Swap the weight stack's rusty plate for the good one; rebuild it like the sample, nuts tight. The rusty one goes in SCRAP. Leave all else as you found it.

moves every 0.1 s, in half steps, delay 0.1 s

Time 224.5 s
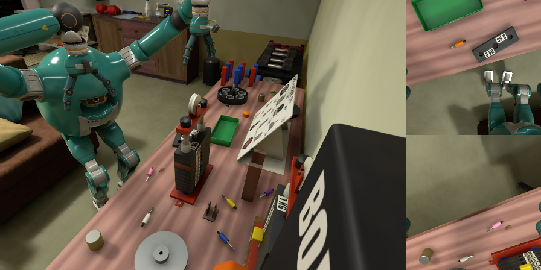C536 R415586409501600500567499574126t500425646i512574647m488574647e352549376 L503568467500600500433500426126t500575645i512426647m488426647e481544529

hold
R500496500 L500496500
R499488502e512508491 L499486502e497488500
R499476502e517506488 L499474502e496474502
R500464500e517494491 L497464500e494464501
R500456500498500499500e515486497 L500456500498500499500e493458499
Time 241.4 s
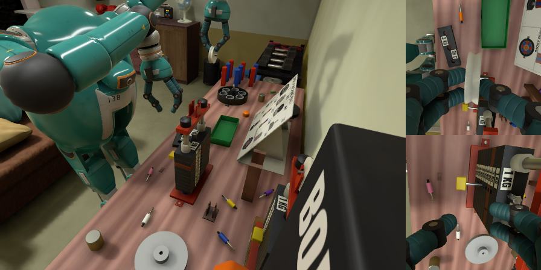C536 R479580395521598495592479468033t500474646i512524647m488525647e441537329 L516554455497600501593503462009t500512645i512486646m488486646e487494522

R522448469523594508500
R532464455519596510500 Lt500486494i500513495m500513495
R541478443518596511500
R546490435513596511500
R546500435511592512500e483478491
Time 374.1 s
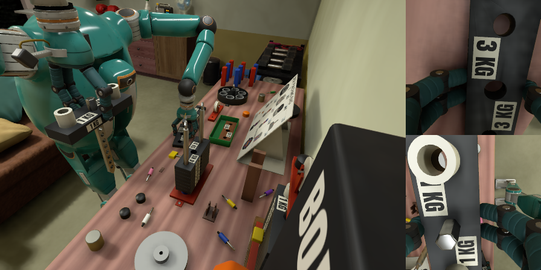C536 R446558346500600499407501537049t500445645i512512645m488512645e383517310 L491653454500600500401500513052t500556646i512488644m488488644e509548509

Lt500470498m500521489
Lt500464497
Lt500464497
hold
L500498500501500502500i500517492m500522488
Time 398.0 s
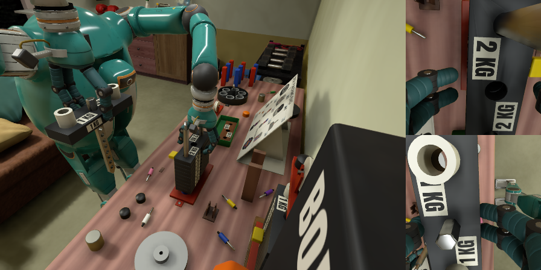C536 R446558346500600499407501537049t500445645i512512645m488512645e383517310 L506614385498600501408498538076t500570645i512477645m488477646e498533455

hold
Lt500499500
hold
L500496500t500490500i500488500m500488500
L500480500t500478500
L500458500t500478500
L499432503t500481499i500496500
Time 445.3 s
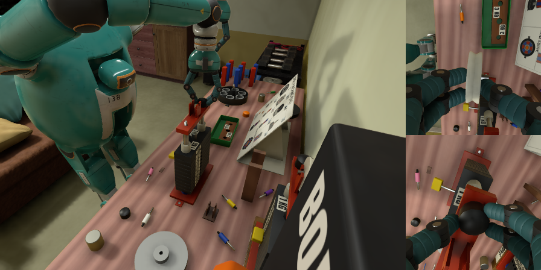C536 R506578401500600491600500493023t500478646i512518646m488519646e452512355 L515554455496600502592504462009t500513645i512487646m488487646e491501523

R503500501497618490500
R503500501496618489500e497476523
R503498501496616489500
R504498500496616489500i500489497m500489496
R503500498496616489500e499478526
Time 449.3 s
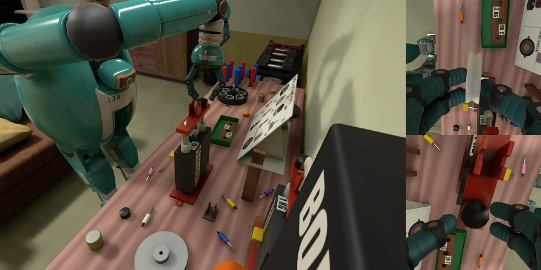C536 R507575401495599491400495498033t500475645i512525647m488524647e456525354 L515554455496600502592504462009t500513645i512487646m488487646e491501523

R500512500501432506500
R500502500501476502500
R500500500500496500500
R500500500
Rt500504500i500495499m500495499
Ri500494499
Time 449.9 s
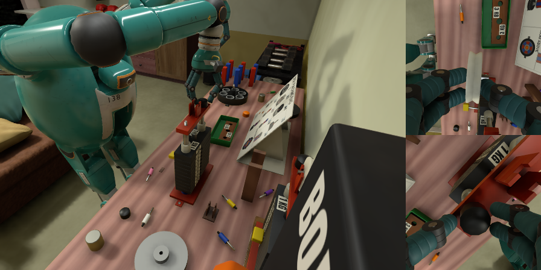C536 R507578401495599490410491457033t500475645i512525647m488524647e457528354 L515554455496600502592504462009t500513645i512487646m488487646e491501523

R498502501t500504500i500494500m500495500
Rt500505500i500501500m500501500
R501500502499506498500t500504499i500498499m500498499
R501500502499548494500t500509497i500493498m500493498
R500502500498592492500t500514494i500487496m500488496
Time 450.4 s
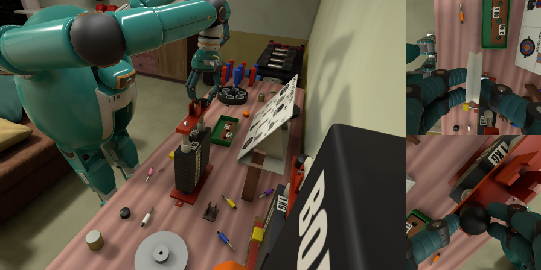C536 R507578401495599490409491459026t500479646i512522647m488522647e457527354 L516554455496600502592504462009t500513645i512487646m488487646e491501523

R499500498497612490500t500514494i500486495m500487496e495490496
R500500500496616489500t500515494
R500500500496616489500t500513495i500489497m500491498e494486494
R500500500498616488500t500511496i500492498m500494498
R498500501498618488500t500513495i500491497m500493498e493486495
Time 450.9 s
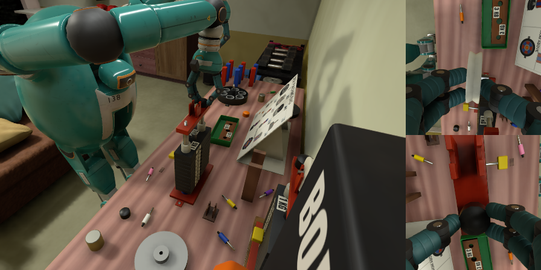C536 R507578401495600492415500553023t500479645i512520646m488519646e456525353 L515554455496600502592504462009t500513645i512487646m488487646e491501523

R498500501496618489500t500514495i500490498m500492498
R498500501496616489500t500517494m500491498e495482498
R498500501496616489500t500518493i500490497
R498500501496616489500e495482498
R498500501496616489500i500491498
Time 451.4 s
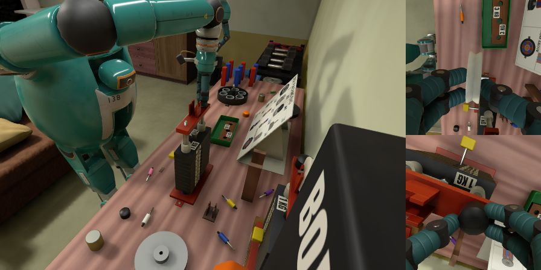C536 R506578401498600494508506599023t500478646i512518645m488518646e454522352 L516554455496600502592504462009t500513645i512487646m488487646e491501523

R499500503496618489500e494480506
R499500503496618489500
R499500503496616489500e496478509
R499500503497616490500
R500500504497616490500e496478514
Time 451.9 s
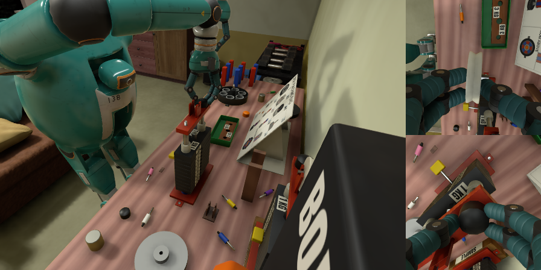C536 R506578401500600492592503538023t500478646i512519646m488518646e453516353 L515554455496600502592504462009t500513645i512487646m488487646e491501523

R500500504496616489500
R502500503496616489500
R502500503496618489500e499480519
R504500503496618489500i500489497m500489496
R504500503496616489500e497478520
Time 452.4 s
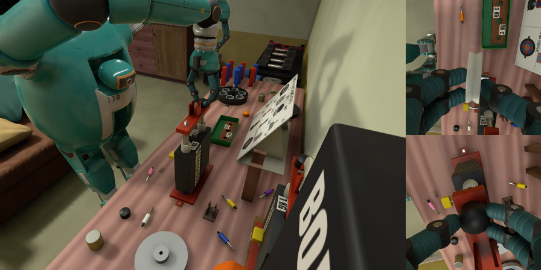C536 R506578401499599489577494436023t500480645i512520646m488519647e452511357 L515554455496600502592504462009t500513645i512487646m488487646e491501523

R505500502498616488500
R504500500496618489500e496480521
R504500500496618489500 Li500513494m500511496
R505500497496608489500
R503500498498568492500t500513495m500489496
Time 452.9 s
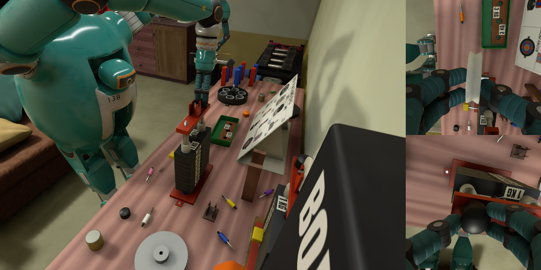C536 R506578402497599489478488403023t500480645i512521647m488520647e451506362 L515554455496600502592504462009t500513645i512487646m488487646e491501523

R503500496499526498500t500515494i500487495m500487495
Re499494507
hold
Rt500515495i500487496
Rt500511496i500490497m500491497
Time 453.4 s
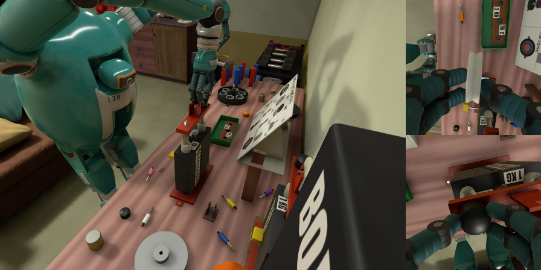C536 R506578402496599490449489415023t500480645i512520647m488520647e451504363 L515554455496600502592504462009t500513645i512488646m488487646e491501523

R502498499t500504499i500497499m500497499
R502496499498492501500t500499500i500501500m500501500
R502488499500450504500t500498500i500502500m500502500
R502480499502406508500t500497500i500503500m500503500
R499476498503388510500
R497480499502384512500m500502500e498508485
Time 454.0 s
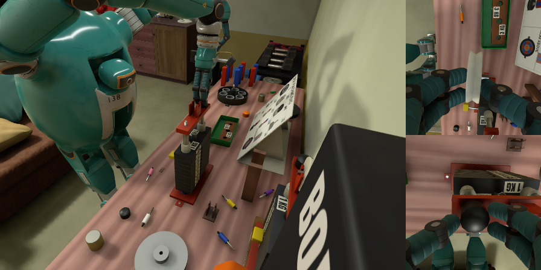C536 R507576401497599489483489402028t500477645i512523647m488522647e451505362 L516554455496600502592504462009t500513645i512488646m488487646e491501523

R497490499502382512500t500499500e502510487
R500496500502382512500t500499500e503516485
R500500500503384510500
R499500498504384511500t500499501
R499500498504384511500e504520486
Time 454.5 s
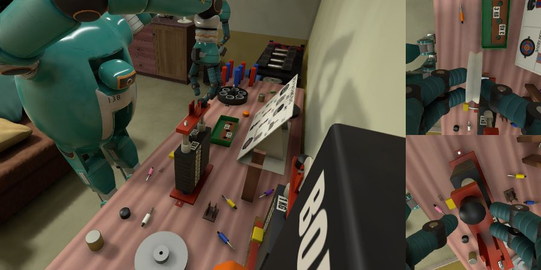C536 R506573401500599490580494440032t500475645i512525647m488524647e452509357 L516554455496600502592504462009t500513645i512488646m488487646e491501523

R500500500504382511500t500499500
R500500500503384510500
R500502500501384511500e504520491
R502500499502382512500
R500500500502382512500e505518497
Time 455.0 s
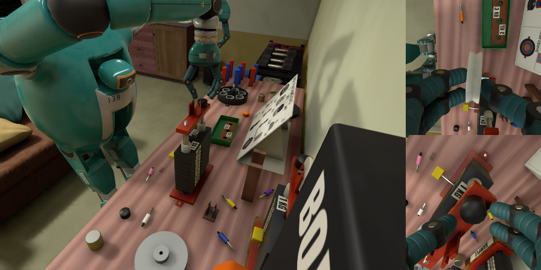C536 R506573401500600492590503543033t500474645i512525647m488524647e453515353 L516554455496600502592504462009t500513645i512488646m488487646e491501523

R500502500504384511500
R500500500504382511500
R502502499504382511500e507516501
R502500499503384510500
R501500502503384510500
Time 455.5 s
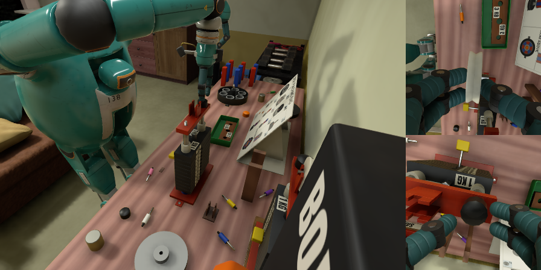C536 R506573401497600494502506600033t500474645i512525647m488524647e454520353 L516554455496600502592504462009t500513645i512488646m488487646e491501523

R501500502501384511500e507512508
R501500502501382511500
R501502502504382511500
R500512500504382511500e506514503
R500516500503382510500e505512502
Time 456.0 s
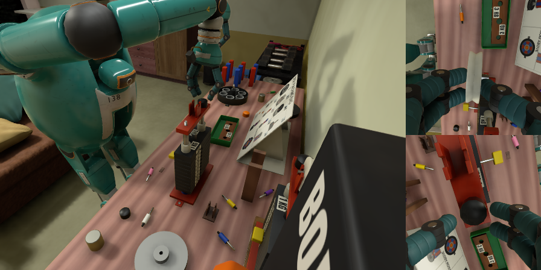C536 R507573401495600493412499548033t500474645i512525647m488524647e456525354 L515554455496600502592504462009t500513645i512488646m488487646e491501523

R499520503503382510500e505518502
R499520503501392511500e505520502
R501512502501432506500e504510503
hold
R499500498500496500500
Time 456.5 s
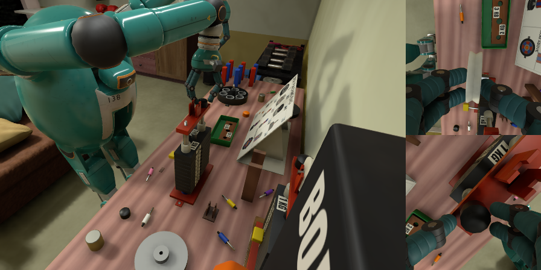C536 R507578401495599490410491457033t500474645i512525647m488524647e457529354 L516554455496600502592504462009t500513645i512488646m488487646e491501523

hold
hold
Rt500504500i500495499m500495499
R500502500501500502500i500494499m500494499
Rt500504500i500494500m500494500
R500502500500508500500t500504500i500501500m500500501
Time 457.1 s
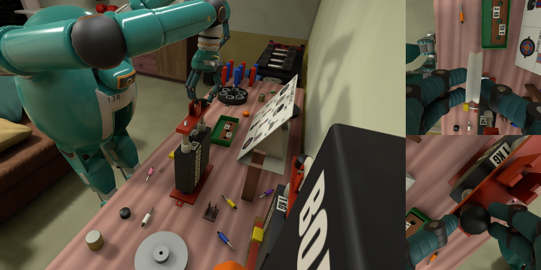C536 R507578401495599490411491455028t500477645i512522647m488521647e457529354 L516554455496600502592504462009t500513645i512488646m488487646e491501523

R502500499500550496500t500506498i500495498m500496498
R502502499498592492500t500519492i500485494m500485494
R500502500497612490500t500530485i500475490m500476489e496490497
R500500500496616489500t500531483i500474489m500475489
R500498500496618489500t500531483
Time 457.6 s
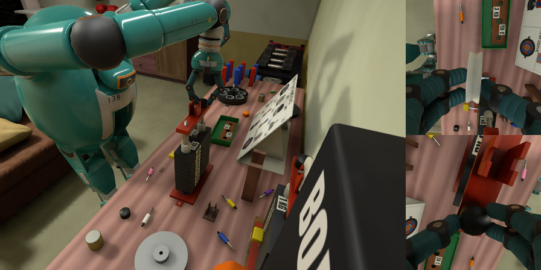C536 R507578401494600492401495510022t500480645i512520646m488519646e457528354 L516554455496600502592504462009t500513645i512488646m488487646e491501523

R500498500496618489500e495486496
R498498501496618489500 Li500512495
R498498501496616489500t500532483i500476490
R498498501496616489500e494482497
R498498501494618490500
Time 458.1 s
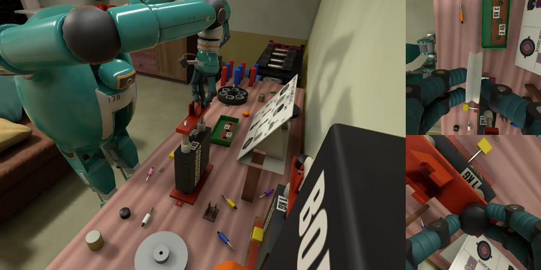C536 R507578400496600495464504593021t500479645i512518645m488517645e455525352 L516554455496600502592504462009t500513645i512488646m488487646e491501523

R498498501494618490500
R499498503494616490500t500533482i500478492m500478491e495480503
R497498504494616490500
R497498504494618490500e495476507
R497498504494618490500
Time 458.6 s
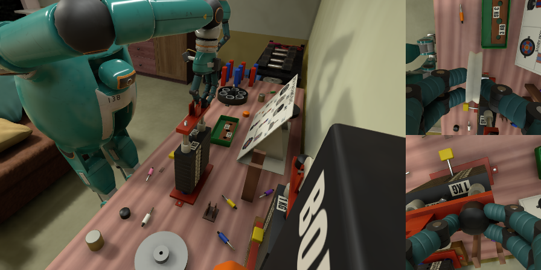C536 R506578400498600494566505575022t500479645i512518644m488517645e454521352 L516554455496600502592504462009t500513645i512488646m488487646e491501523

R500498504494618490500
R500500504494618490500e499478514
R500500504494616490500
R500500504495616491500
R502498503497610490500m500476489e499480519
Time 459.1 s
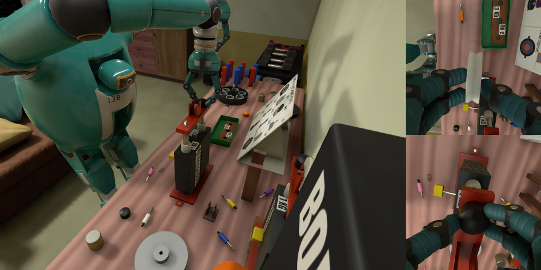C536 R506579401500600491597498475021t500479645i512518645m488518646e453515354 L515554455496600502592504462009t500513645i512488646m488487646e491501523

R504498503496572493500
hold
R504500503500508500500
hold
R504498503500504500500t500525488i500482494m500480492
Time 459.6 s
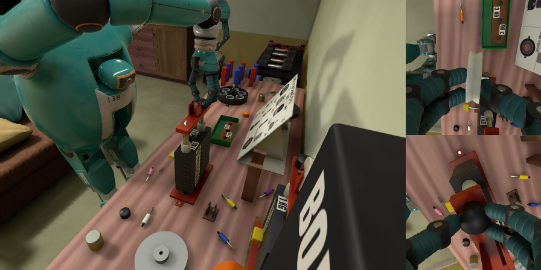C536 R506579401499599490573494431022t500480644i512519645m488519646e453513356 L515554455496600502592504462009t500513645i512488646m488487646e491501523

R504498503500494500500t500509497i500494499m500493498
R504496503500484500500t500499500i500501500m500501500
R503496501500488500500t500498500i500502500m500502500
R503494501t500498500i500503500m500503500
R501480502t500497500i500504500m500503500
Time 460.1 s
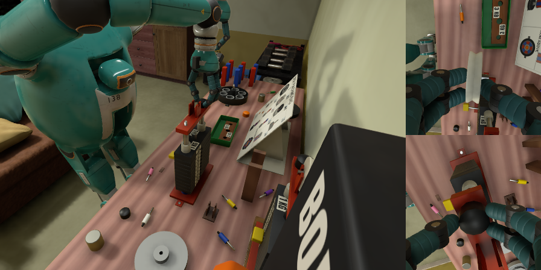C536 R506578401500600490578494438026t500477645i512520646m488521647e453513356 L515554455496600502592504462009t500513645i512488646m488487646e491501523

R501464502t500496500i500505501m500506500
R498456497
R492458490
R481468483501494502500i500502500
R468482472502484503500e474484466
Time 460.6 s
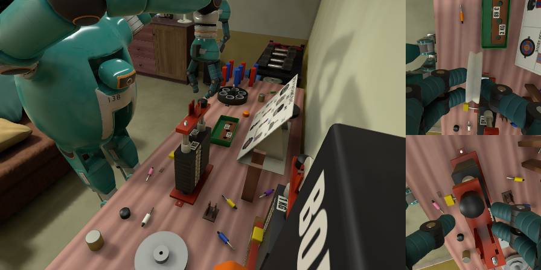C536 R506569400500600490578494438036t500473645i512526646m488527647e451509356 L516554455496600502592504462009t500513645i512488646m488487646e491501523

R451494454502476503500
R435498440502470503500
R425500432502466503500
R422500427502466503500
R421500428502466503500
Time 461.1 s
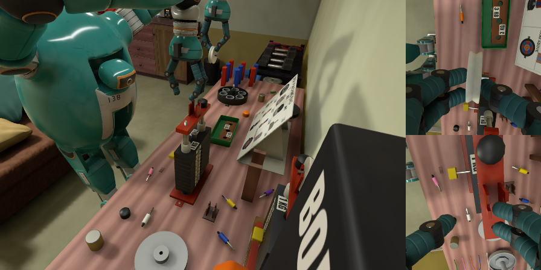C536 R491567387500600491590497457038t500472645i512527646m488527647e439507339 L516554455496600502592504462009t500513645i512488646m488487646e491501523

R422500429503466505500e418504431
R422498429503466505500e413504439
R421500428502466503500e406510443
R421502428502466503500
R423504428502466503500
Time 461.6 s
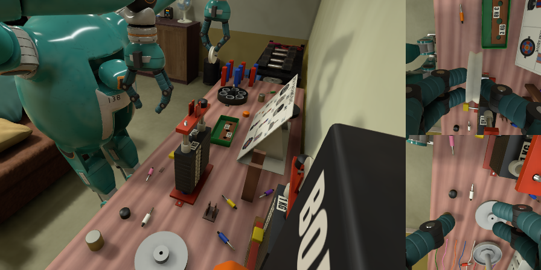C536 R470567368500600493599499488038t500472645i512527646m488527647e415509320 L516554455496600502592504462009t500513645i512488646m488487646e491501523

R430518436502466503500
R438532443502466503500
R451548454502466503500
R463562466501466502500
R474580478501466502500
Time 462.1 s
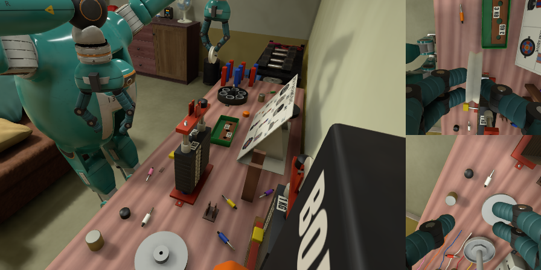C536 R452574351500600495598501520038t500472645i512527646m488527647e391516311 L515554455496600502592504462009t500513645i512488646m488487646e491501523

R485594485501466502500
R492604493503466501500e503524494
R496604497503466501500e515526494
R500604500503466501500
R500606500503466501500
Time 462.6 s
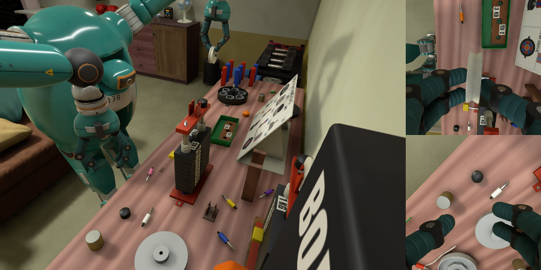C536 R448599347500600497586502551038t500472645i512527646m488527647e388524308 L516554455496600502592504462009t500513645i512488646m488487646e491501523

R500606500502466499500
R500606500502466499500
R497600499502466499500
R497592499502468499500
R498572501502474499500e523532501
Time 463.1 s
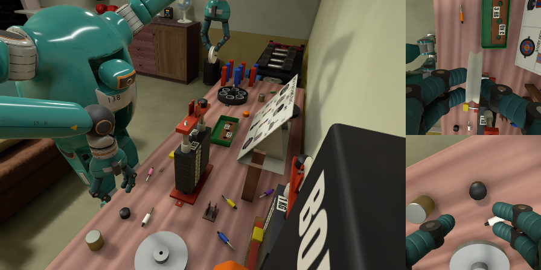C536 R448628347500600499566501575038t500472645i512527646m488527647e396537306 L516554455496600502592504462009t500513645i512488646m488487646e491501523

R500548500502480499500
R502524499
R498508501500498500500
R500500500
hold
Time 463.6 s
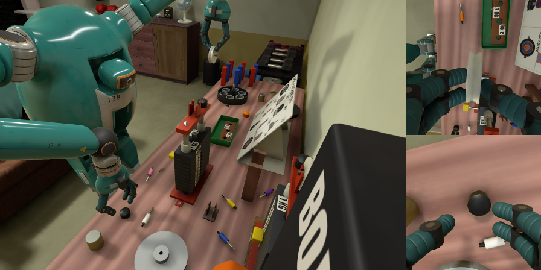C536 R448640347500600500554500584038t500472645i512527646m488527647e400542306 L516554455496600502592504462009t500513645i512488646m488487646e491501523

hold
R502510503496500497500
R504522507493498495500
R503532510491498496500
R502538508491500496500
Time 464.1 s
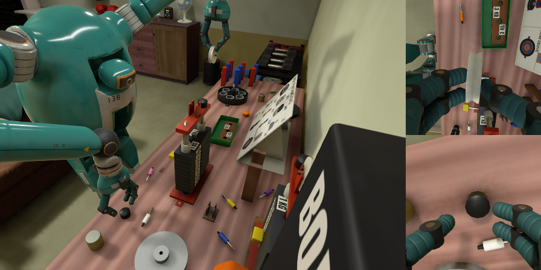C536 R449643348502600496553502585038t500472645i512527646m488527647e401544307 L515554455496600502592504462009t500513645i512488646m488487646e491501523

R500536504
R498530501 Lt500485493i500511496m500512495
R500518500
hold
hold
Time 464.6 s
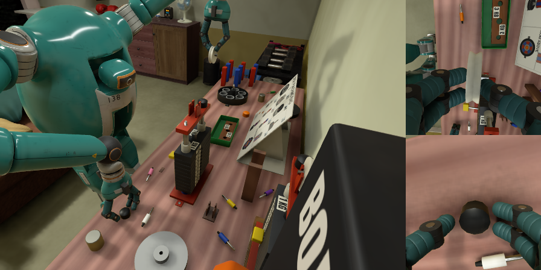C536 R449650349504600493553504584038t500472645i512527646m488527647e405550307 L515554455496600502592504462009t500513645i512487646m488487646e491501523

R500500500
Rt500503500i500496500m500495499
Rt500504500m500494499
Rt500504500i500496500m500495500
Rt500504500i500496500m500496500
Rt500504500i500496500m500496500
Rt500504500i500496500m500495500
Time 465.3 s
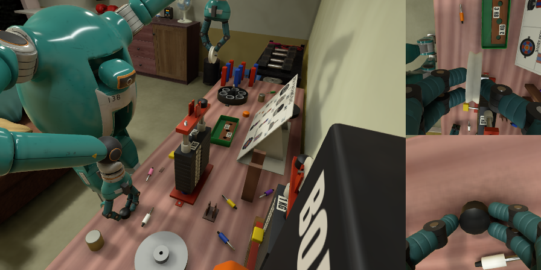C536 R449651349504600493553504584028t500477645i512522646m488522647e405550307 L516554455496600502592504462009t500513645i512487646m488487646e491501523

Rt500500501i500499500m500499500
Rt500506498i500496499m500496499
Rt500513495i500492497m500492497
Rt500517493i500488496m500488496
R500496500t500515494
R500480500t500515495i500487496m500487496
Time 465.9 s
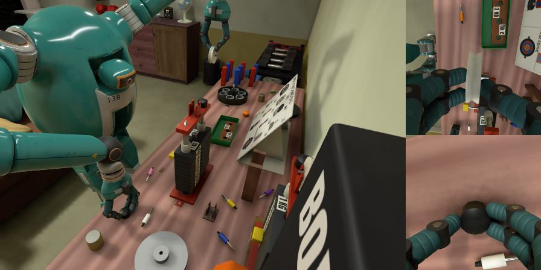C536 R449650349504600493553504584023t500480645i512521646m488520647e405550307 L516554455496600502592504462009t500513645i512487646m488487646e491501523

R500460500500498500500
R500434500500488500500
R502410499501476502500
R502396499502462503500e470430500
R500392500500452504500
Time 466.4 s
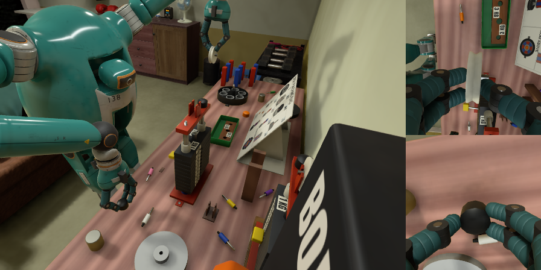C536 R449636349504600494545504589023t500480645i512520646m488520646e401541307 L516554455496600502592504462009t500513645i512487646m488487646e491501523

R501390502500448504500
R501390502502446503500
R500392500502444503500
R502390499500444504500
R502390499500446504500
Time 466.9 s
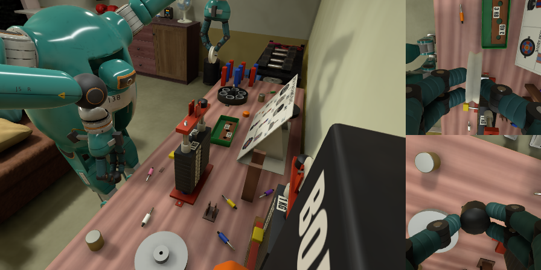C536 R449607349504600496498504600023t500480645i512520646m488519646e390526308 L515554455496600502592504462009t500513645i512487646m488487646e491501523

R504394503502446503500
R512398505501444502500e494468510
R524404510501444502500e513468511
R538422518501446502500
R551440526501446502500
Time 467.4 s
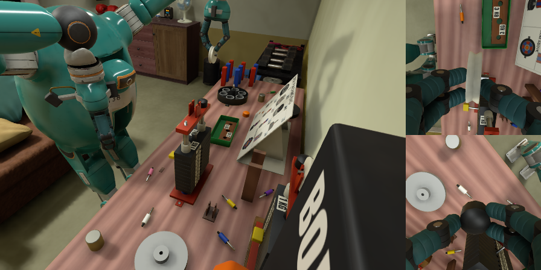C536 R451578350503600499449503586023t500480645i512520646m488519646e387517310 L515554455496600502592504462009t500513645i512487646m488487646e491501523

R570460534503446501500
R584472540503446501500
R593486544501446502500
R595496548502446499500e600498536
R596502549501446497500e596502540
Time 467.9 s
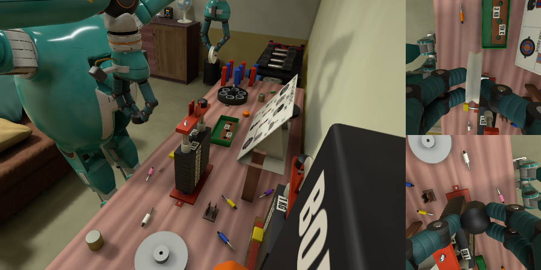C536 R470567360501600502413500549023t500480645i512520646m488519646e409514316 L516554455496600502592504462009t500513645i512487646m488487646e491501523

R594502546501446497500e589508544
R579500538503444498500e573512540
R560500529503444496500e552512531
R535516517501446497500e535518517
R518522508503448496500e516520505
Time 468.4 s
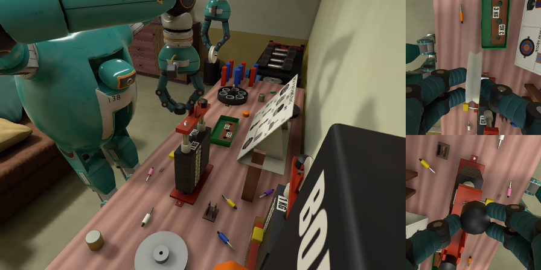C536 R493567372501600505400501500023t500480645i512520646m488519646e431517326 L516554455496600502592504462009t500513645i512487646m488487646e491501523

R506526503503456496500e504520495
R500530500501470497500e501518493
R499520498502484499500
R499506498
hold
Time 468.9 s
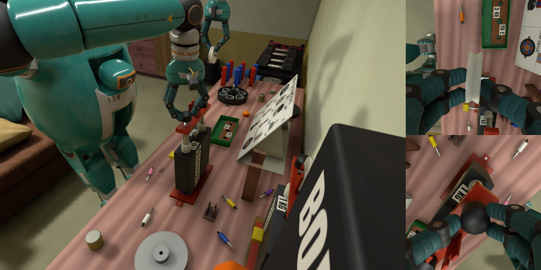C536 R495574373501600506406503466023t500480645i512520646m488519646e434521326 L516554455496600502592504462009t500513645i512487646m488487646e491501523

hold
hold
R500504500
R501510502
R501512502
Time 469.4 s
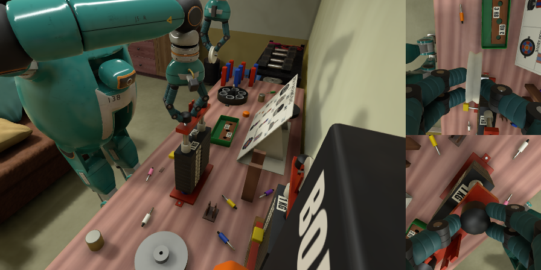C536 R495574373501600507406503466023t500480645i512520646m488519646e433522326 L516554455496600502592504462009t500513645i512487646m488487646e491501523

R500512500
hold
hold
hold
R500502500
R500504500500508500500
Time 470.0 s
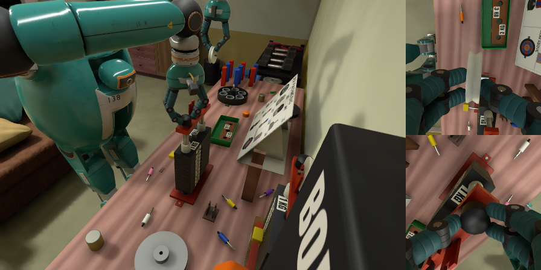C536 R495576373501600507406503466023t500480645i512520646m488519646e434523326 L516554455496600502592504462009t500513645i512487646m488487646e491501523

R500504500500548504500
R499502498501590506500e497486502
R499502498504610507500
R499500498504614507500e491484500
R499502498504614507500
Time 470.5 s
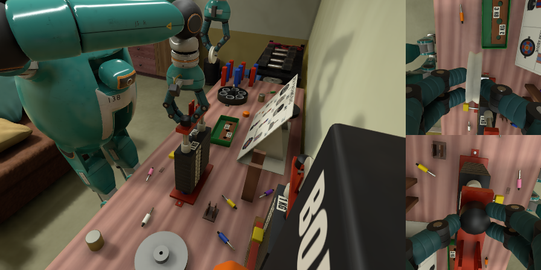C536 R495577373501600508405499531023t500480645i512520646m488519647e433521326 L516554455496600502592504462009t500513645i512487646m488487646e491501523

R498502501504614507500e492482502
R498502501505614509500
R498500501505616509500e492482502
R498500501505616509500
R498500501505614509500e493480504
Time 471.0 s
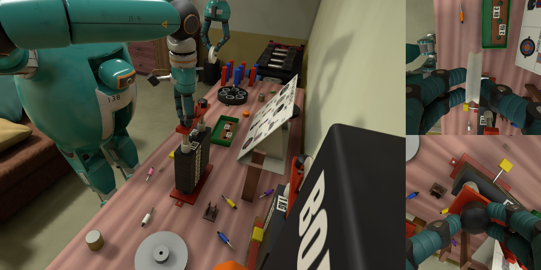C536 R495577372504600509483492598023t500480645i512520647m488520647e431516326 L516554455496600502592504462009t500513645i512487646m488487646e491501523

R499500503507614508500
R499500503506614506500e494480506
R499500503504616507500
R501500502504616507500e497478511
R502500503506614506500
